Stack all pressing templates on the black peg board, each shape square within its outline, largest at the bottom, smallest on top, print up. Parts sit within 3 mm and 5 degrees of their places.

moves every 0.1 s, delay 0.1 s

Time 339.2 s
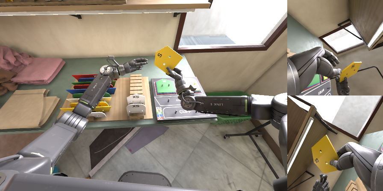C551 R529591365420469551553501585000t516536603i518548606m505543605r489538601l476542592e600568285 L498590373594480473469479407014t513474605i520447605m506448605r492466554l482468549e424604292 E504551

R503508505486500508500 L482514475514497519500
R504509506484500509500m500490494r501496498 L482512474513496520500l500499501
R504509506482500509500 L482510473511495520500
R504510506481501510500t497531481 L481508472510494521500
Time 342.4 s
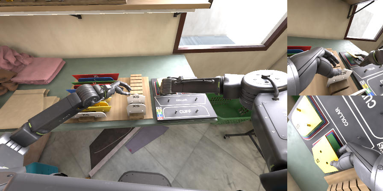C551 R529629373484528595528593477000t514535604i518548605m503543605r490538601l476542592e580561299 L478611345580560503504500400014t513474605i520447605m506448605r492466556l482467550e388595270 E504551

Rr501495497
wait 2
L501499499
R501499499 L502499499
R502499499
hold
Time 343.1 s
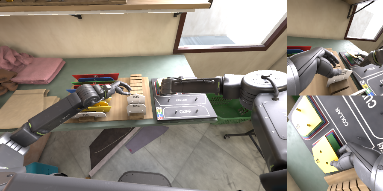C551 R529629373484528595528593477000t514535604i518548605m503543605r490538601l476542592e580561299 L479611345580560503504500400014t513474605i520447605m506448605r492466556l482467550e388596270 E504551

hold
hold
hold
R499499498499501497500 L504505499
R499499498499501494500 L507512499500499501500
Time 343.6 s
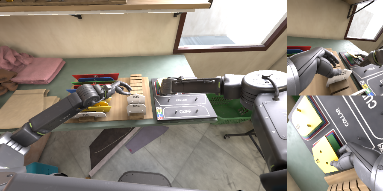C551 R529629373484528595528593477000t514535604i518548605m503543605r490538601l476542592e580561299 L479611345580560503504500400014t513474605i520447605m506448605r492466556l482467550e389596270 E504551

R498499498499501491500i498476487r501494497 L509518499
R498500498498501490500 L510520499t500497500i500503500m500503500
R498504498497501492500e484497506 L511518499t500495500i500505500m500506500
R498507499496501494500m501491495r502497498 L511514499t500495500i500506500
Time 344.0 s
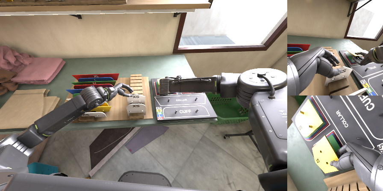C551 R529629373488532594536590474000t514535604i517548605m503542605r489537601l476542592e576560301 L481617345579561503504500400012t513473605i520449606m506449606r492466556l482467550e392600270 E504551

R499507499494501496500 L508509499t500495500i500506500m500506500
R500505499491500498500 L505504499t500495500i500506500m500506500
R501502500488500499500t495531480m500492495r502495497 Lt500495500i500505500
R501501500485500499500 Lt500492497i499504498m499504498
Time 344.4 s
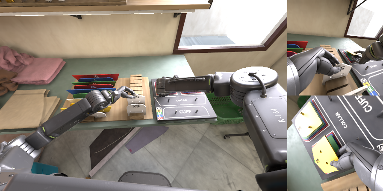C551 R529632372490539591540586468000t514535604i517547605m505543605r490538601l476542592e573560302 L484620345579561504504500400001t513469605i520455606m506455606r492466556l482467550e394602270 E504551

R501502501483500499500r502493496 Lt502477489i497510495m498510493r500500498l501500498
R500502501482500499500 Lt505465478i495516490m498516488
R500502500483500499500 Lt506464477i496518490m499517488r500500497
R500501500486500500500t499524488i499482492m498493497r501495497 L500498499i495519490m500518488l501500498
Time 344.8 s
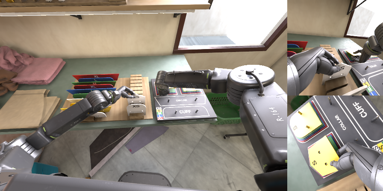C551 R529633373491554584541579454000t514535604i518547605m506544605r491539601l476542592e571559303 L484620345579561504505500400000t513466604i520456605m503456605r492466554l482467549e394602270 E504551

R500501499490500500500t498509497i500494498m499497499r500497498 L500492499t505466478r500500498
R501500499493500501500t501500500i500501500m500500499r500498499 L500483499r500500498l500500498
R501500499495500501500t500499500i501502500m501501499r500499499l500502500 L500472499r500500498l500500498
R501499500496500502500t499499499i500502500m501502499r500500499l500503500 L498463499
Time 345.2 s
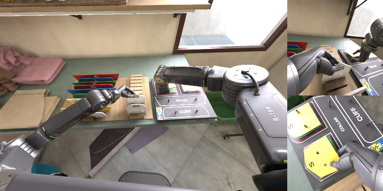C551 R529634373491564576541572444001t515533604i518548605m506545606r490542603l476542592e568560304 L484618345579561504505500400000t513466604i520456605m505456605r492466552l482467546e393601271 E504551

R500499500497500502500t499499500i500502500m501502500r500501499l500504500 L489457499r500500498l500500498
R500498498497500502500t499496500i500505500m501505500r500507500l500505500 L478455498
R501498493t498495500i500505500m499505500r500507500l500509500 L467455498500501498500
R502498487t498495500i500502500m498504500r500509499l501506500 L464456500500502495500r500499498l500499499
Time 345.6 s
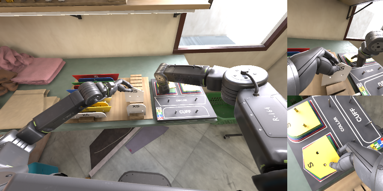C551 R528634373489567574539571441006t514531604i518551605m507548605r490544602l476546592e568560303 L481606345579561504505500400000t513466604i520456605m505456605r492466550l482467544e390596272 E504551

R502499483t499498500i500499500r499505500l500506500 L474461507500505490500
R502499481m498501500 L490467513500507484500
R502500481l500502500 L507476519500508480500
R502498482 L518482522499508478500
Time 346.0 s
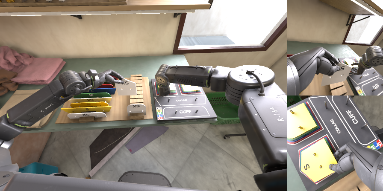C551 R529633368489567573539571441013t513527604i518553605m505552605r490553602l477553592e571559303 L472593347584554500500499400000t513466604i520456605m505456605r492466548l482466543e383586271 E504551

R502487487 L524487523499508477500
R501474492e508482498 L527489522498507477500t505466479r500499499l500499499
R502460496503498500500e510476498 L528491520497507477500
R502455497506495499500e513471495 L527492519495506478500
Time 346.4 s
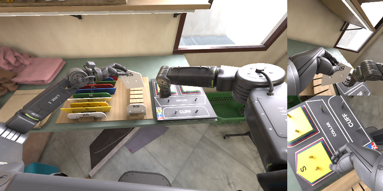C551 R529629364489567573539571441013t513527604i518552605m504552605r489553602l477554592e576554301 L480587355596528489489499401000t513466604i520455605m505456605r492465548l482466543e392593279 E504551

R504460496511491499500e517475493 L526493518493505478500
R506470495514488498500t500497500i500503500m500503500r500503500l500503500e520483491 L525494517492504478500
R506480494517486498500t500494500i500506500m500506500r500505500l500506500e523489489 L523495516490503478500
R506485494518485498500r500505500 L522495515489503479500
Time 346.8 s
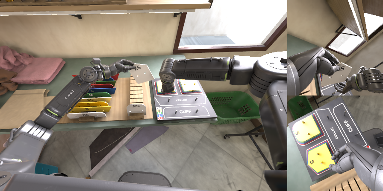C551 R530617363484560578544575452013t513526604i518552605m504552605r489553602l477554592e580547299 L487584360598505483483495402000t513466604i520455605m505456605r492465547l482465542e402600283 E504551

R505488494519484497500 L521496514488503480500
R505490494519484497500i500501500 L520495513487503480500
R505491494520484497500 L519495512487502480500
R505491494520485497500 L518496511486502481500
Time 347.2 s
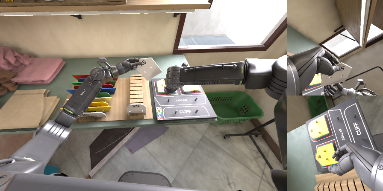C551 R531612362469541586554582480024t513521604i518558605m504558605r489558602l477560592e589546294 L495581366595477480476485404000t513466604i520455605m505456605r492465547l482465542e417607286 E504551

R504491494520485496500 L516496510487501483500
R504491494520486495500 L513497508489501486500
R503491494520486495500 L510497506491501489500
R503491494520487495500 L507498504494501492500
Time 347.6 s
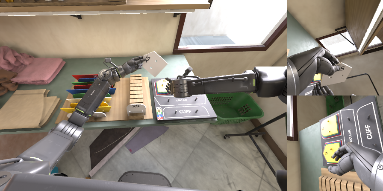C551 R532609360458526587559581505024t513521604i518558605m504558605r489558602l477560592e594547291 L499580369589458482471477407000t513466604i520455605m505456605r492465547l482465542e424609287 E504551

R502491495521487495500 L504498502496500495500
R502491495521488494500
R502491495521488494500
R502491495521488494500
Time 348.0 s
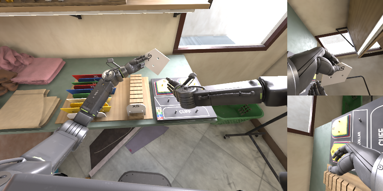C551 R532606359446509584561572532024t513521604i518558605m504558605r489558602l477560592e599551288 L501579370586451485469474409000t513466604i520455605m505456605r492465547l482465542e427610287 E504551

R502491495522488494500
R502491495522488494500
R502491495522489493500
R501491496522489493500
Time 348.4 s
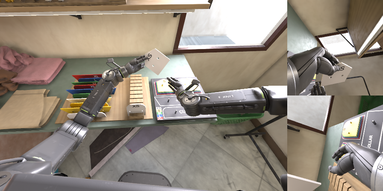C551 R533602357434493575560555558024t513521604i518558605m504558605r489558602l477560592e603557283 L501579370586451485469474409000t513466604i520455605m505456605r492465547l482465542e427610287 E504551

R500491496522489493500e510519488
R500491496522489494500
R500490496521489494500
R498489497521489494500 Li495520489m498518489r499499500
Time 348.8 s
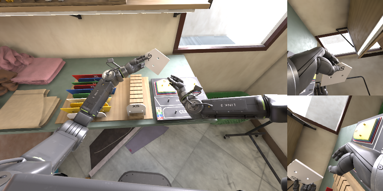C551 R532598356424481563555534576024t513521604i518558605m504558605r489558602l477560592e606562280 L501579370586451485469474409000t513466604i520455605m505456605r492465547l482465542e427610288 E504551

R496489499521489493500
R493488500520490493500
R489489502517491495500
R486489503513493496500
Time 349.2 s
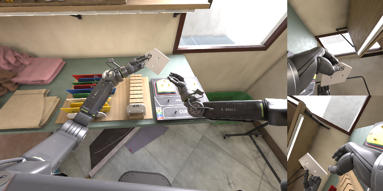C551 R531595356417476550548513587024t513521604i518558605m504558605r489558602l477560592e606564280 L501579370586451485469474409000t513466604i519455605m506456605r491464547l482465542e427610288 E504551

R488492503508496498500
R493495501
hold
hold
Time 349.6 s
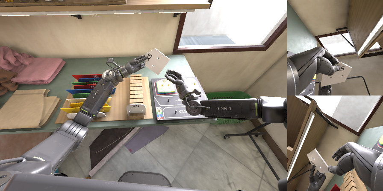C551 R528593356413473542543502590024t513521604i518558605m504558605r489558602l477560592e604564282 L501579370586451485469474409000t513466604i519455605m506456605r491464547l482465542e427610287 E504551

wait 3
R499499499 L499499498
R498499499 Lt504467480
hold
L499499499
hold
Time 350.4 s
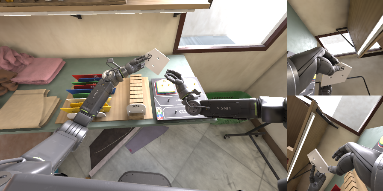C551 R527592356413473542543501590024t513521604i518558605m504558605r489558602l477560592e603565282 L501579370586451485469474409000t513466604i519455605m506456605r491464547l482465542e427610287 E504551

hold
R497499498501502500500
R494499497501505499500
R486497498501508499500
R479496500501510499500
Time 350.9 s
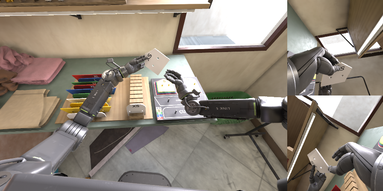C551 R526592356414473544546501589024t513521604i518558605m504558605r489558602l477560592e602565283 L501579370586451485469474409000t513466604i519455605m506456605r491464547l482465542e427610287 E504551

R474493505e479503518
R473492509t500502500i500497500m500497500r500497500l500497500
R476492511t500505500i500495500m500495500r500494500l500495500
R481493510i500495500
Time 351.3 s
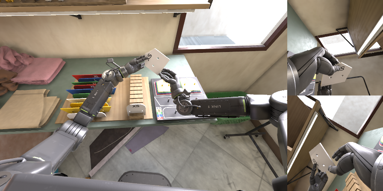C551 R520591358418473550552500585024t513521604i518557605m504558605r489558602l477559592e598566287 L501579370586451485469474409000t513466604i519455605m506456605r491464547l482465542e427610287 E504551

R488495506t500504500i500494500m500495500r500494500l500495500
Rt500503500i500494500m500495500r500494500l500495500
Rt500503500i500494500m500495500r500494500l500495500
Rt500504500i500494500m500495500r500494500l500495500
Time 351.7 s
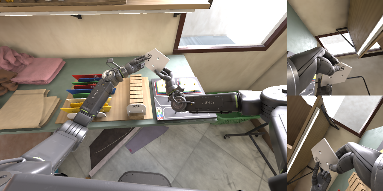C551 R515589361418473550552500585012t513526604i518550606m504551605r489550603l477553592e594566290 L501579370586451485469474409000t513466604i519455605m506456605r491464547l482465542e427610287 E504551

Rt500504500i500494500m500495500r500494500l500495500
Rt500504500i500494499m500495500l500495500
Rt500504500i500499499m500495500l500495500
Rt500508498i499494498m500499499r500496499l500494500
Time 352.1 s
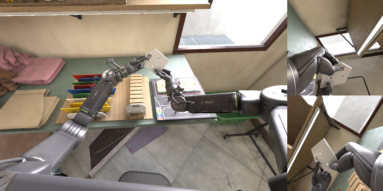C551 R515589361418473550552500585003t513529605i518545606m504545605r489543603l476546592e594566290 L501579370586451485469474409000t513466604i519455605m506456605r491464547l482465542e427610287 E504551

Rt502522490i498486494m500496497
Rt504532481i498478489m500493494 Lt502474486i497516492m498514492
R501500499t505533479i499476487m500491494 L500500499t500491497i499506498m499505498
R502501500i500474487m501490495r502494497l501499500 L501501500t500501500i500499500m500499500
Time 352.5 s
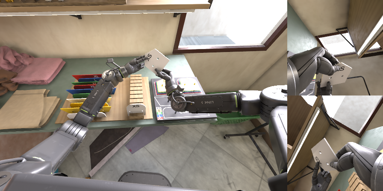C551 R515589361418473550552500585000t513534603i515546606m503543604r489540602l476541592e594566290 L501579370586451485469474409000t513466604i519455605m506456605r491464547l482465542e427610287 E504551

Rt504531481 Lt500501500
Rt503530481i498473486m502491496 Lt500501500i500498500m500498500
R500500499t501531481r501498499 Lt500501500i500498500m500498500
L498500499t500504500i500494500m500494500r500501501l500500501
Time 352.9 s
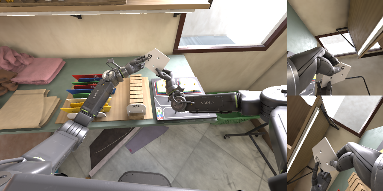C551 R515590361418473550552500585000t516534603i518546606m502541604r490537601l477540592e594567290 L501580371586451485469474409003t513469604i519453606m506454605r491464547l482465542e427610287 E504551

L490505501t500506500m500494500r500500503l500501503
L480512503500500501500t500506500r500502505l501502505
L468520499502500503500t500503500i501498500r500501503l500501503
L461525490505499506500t500501500r501502504
